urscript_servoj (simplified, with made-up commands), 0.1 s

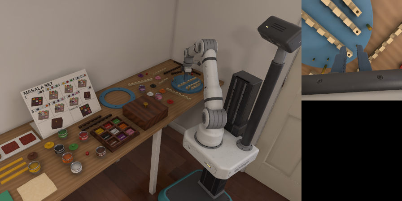R joints 119 40 84 0 56 94, -233 -541 960, 0 0 -100, 55 84 0, 19. Torso joints 509. Base. Camera 916 570 1859, -48 -66 -58, -82 57 5
servoj([2.0686, 0.7030, 1.4644, 0.0061, 0.9723, 1.6484])
rq_move(210)
set_torso([0.509])
set_base([0.000, 0.000, 0.0000])

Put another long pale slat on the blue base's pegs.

servoj([2.0377, 0.6354, 1.5915, 0.0058, 0.9115, 2.0106])
